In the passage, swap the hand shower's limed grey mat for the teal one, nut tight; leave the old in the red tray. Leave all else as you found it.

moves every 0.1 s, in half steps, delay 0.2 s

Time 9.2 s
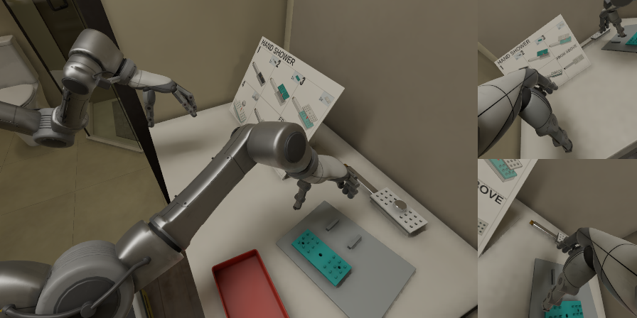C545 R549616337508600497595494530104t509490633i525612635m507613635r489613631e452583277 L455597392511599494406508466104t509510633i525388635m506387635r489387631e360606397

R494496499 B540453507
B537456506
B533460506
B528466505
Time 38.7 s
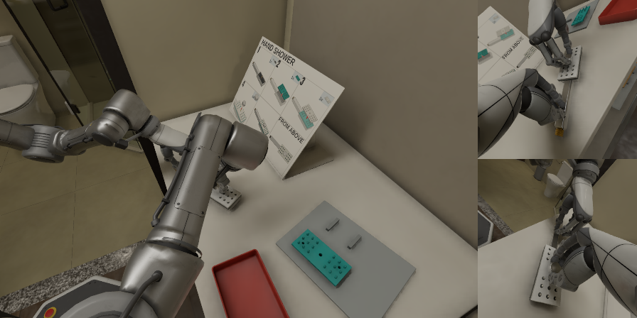C545 R479628356501600501422500563020t516532633i526568635m506568635r489547560e463569268 L451631378500600500400500503003t517459635i525440635m507440635r489457571e346614390

R497498501497460501500t499506499i499497499m500497499
R497498501497480501500t500500499i500499500m500500501 Li500501500
Rt500500499i500501500m500501500
R498500499498498499500t500500499i500501500m500501500
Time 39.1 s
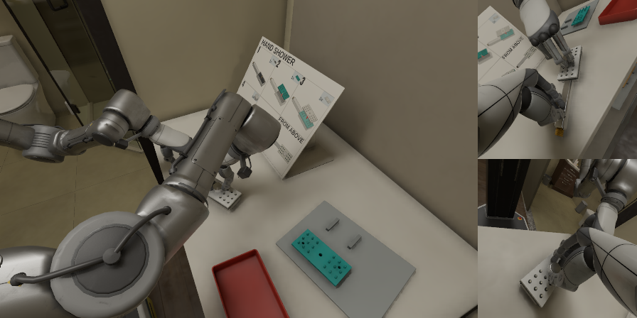C545 R479627357499600501403499526021t515531634i526568635m506568635r489547560e461565281 L451631378500600500400500503003t517459634i525440635m507440635r489457571e346614390

R498500499498514499500t500501500i500501500m500502499
R498500499500544500500t500499500i500502500
R498500499500572500500t499496500i500505500m500505500
R501500498500590500500t499492500i500508500m500508500r500498505e512530396
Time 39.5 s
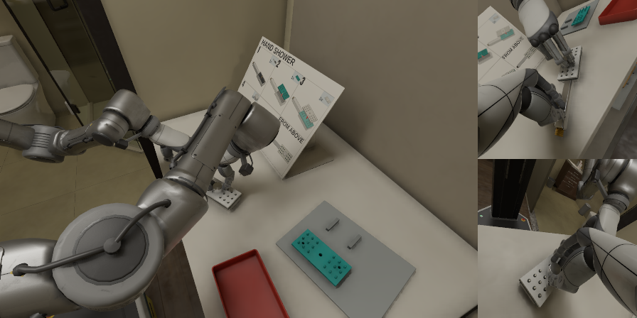C545 R479627357500600500406500533024t515530633i526569635m506570635r489547560e462567276 L451631378500600500400500503003t517459634i525440635m507440635r489457571e346614390

R501500498502600501500m500507501
R499500497503604499500t499497501r500499506
R498498499503604499500i500502500r500499506
R497498501503604499500r500499505
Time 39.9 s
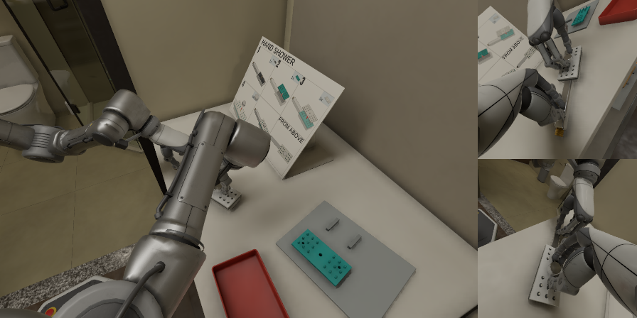C545 R479628356500600499448501585039t514522633i526577635m506578635r489545565e463573254 L451631378500600500400500503003t517459634i525440635m507440635r489457571e346614390

R496500503503602499500r500499504e464568470
R496500503503602499500
R497500501501604498500 Lt500499500i501500500
R499500502499604497500 Lt500499500
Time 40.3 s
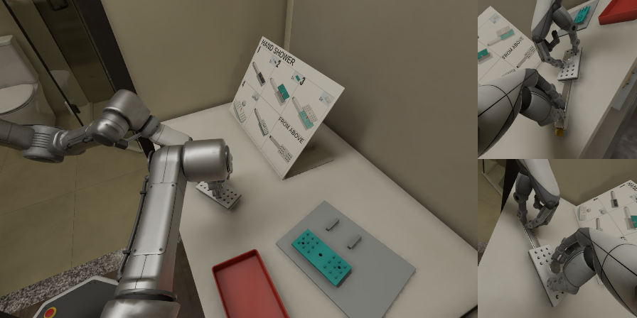C545 R479627356499600499522501597039t514523634i526578635m506578635r489544571e456586247 L451631378500600500400500503003t517459634i525440635m507440635r489457571e346614390

R498500504499604497500
R498502504499604497500
R499500502497596496500t501504500i500497500m501496500 Li500499500
R497500501497584496500t501508500i500494500m501493500
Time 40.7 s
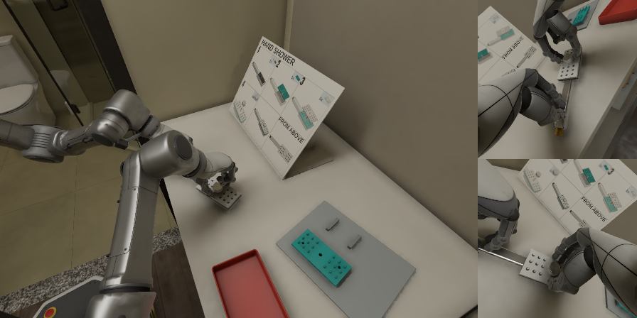C545 R479627357498600501585501553039t514523634i526578635m506578635r489544571e445599259 L451631378500600500400500503002t517459634i526441635m507440635r489457571e346614390

R497500501496560498500t502510500i500491500m500490500
R500498500496528498500t501505500i500496500m500494500 Li499499500
Rt501504500i500495500m500495500 Lt500501500m500501500
Rt500501499i500499500m500498499
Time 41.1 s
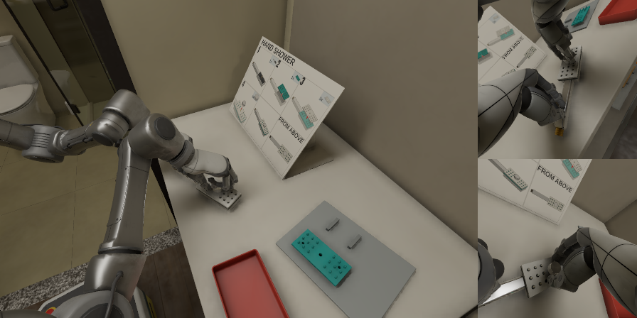C545 R479627357499600501600501503024t515531634i526571635m507570636r489544571e439602272 L451631378500600500400500503002t517458634i526440635m507440635r489457571e346614390

Rt500506498i499498499m500496498r500500498
R500500500500492500500t501510497i499497499m499495498r500500497 Li500500501
R500500500500474500500t501510498r500500497e518492473
R500500500500448500500t501510498i500496499m500495498r500500497
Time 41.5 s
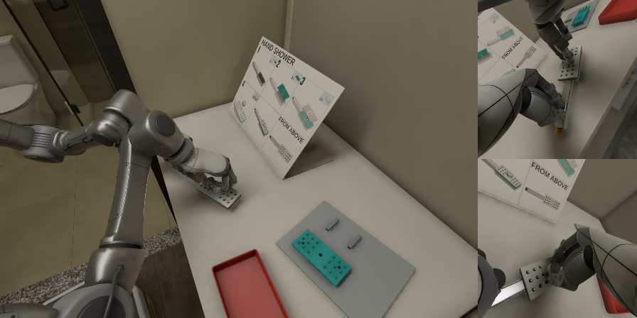C545 R479627357500600500600500505021t516532634i525570635m507569635r489544570e439602271 L451631378500600500400500503002t517459634i525440635m507441635r489457571e346614390

R501500498500424500500t500510498m500495498r500500497 Li501499500m500499500
R501500498502410501500t501511497i499495499m500494498r500500497 Lt500499500
R500498500502404501500t501513497r500500497e549458422
R500498500502404501500t501513496m500494497r500501497
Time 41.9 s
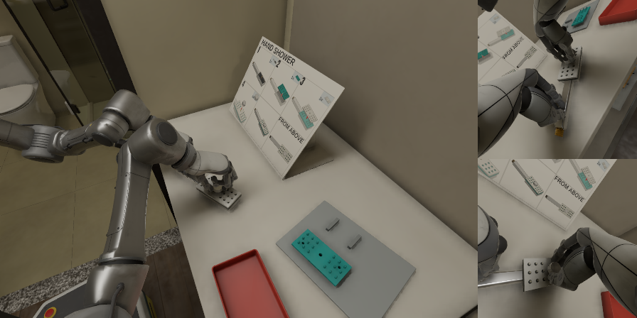C545 R479628357500600499589500546020t516533634i526569635m506568635r489544566e446598258 L451631378500600500400500503002t517459634i525441635m507440635r489457571e346614390

R500500500502404501500t500513496r500501497
R500500500503404504500t500513496r500501497
R500498500503404504500t500512496i500494498 Li501498501
R499498502503404504500t500512496r499501498 Lt500499501
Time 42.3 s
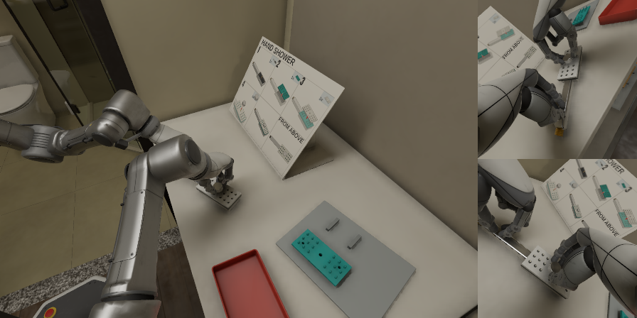C545 R479628356501600499537501593019t516533634i525569635m506568635r489545562e457585247 L451631378500600500400500503002t517459634i526441635m507440635r489457571e346614390

R499498502501404503500t500512497e530440538
R499498502501404503500t500512497i499495499r500501499 Li500498501
R499496502501404503500t500512497
R499496502501402503500t500512497
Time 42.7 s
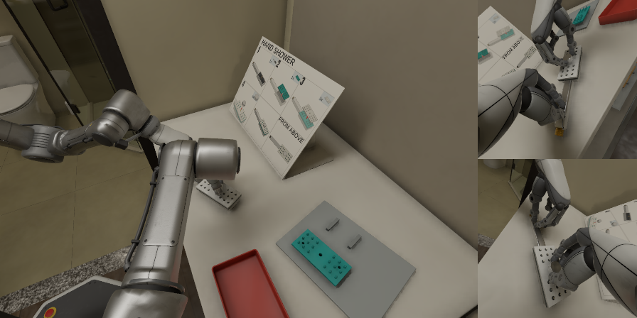C545 R479628356501600499458501591019t516533634i526568635m506568635r489546560e464572253 L451631378500600500400500503002t517458635i526440636m507440635r489457571e346614390

R496498503501402503500t499512496
R496498503499416502500t499511497m500493498 Lt500500499
R496496503497436501500t499512496
R496496500497460501500t500506498i499498499m500497499
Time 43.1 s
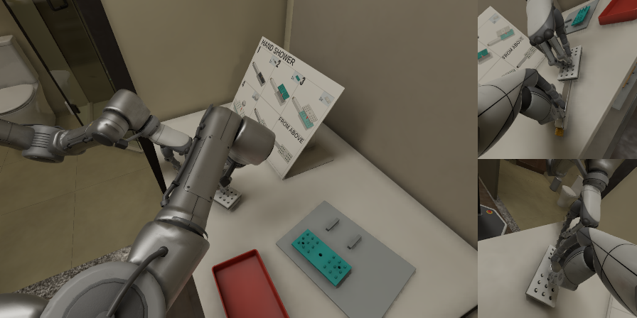C545 R479628356500600501413500549019t516533634i526568635m506568635r489546560e463566273 L451631378500600500400500503002t517458635i526440636m507440635r489457571e346614390

R496498500499482502500t500501500i500501500m500501500 Li500498500
R498498499500492500500t500501500
R498498499498496499500t500501500i500501500m500502500
R497498501498514499500t500500499i500501500
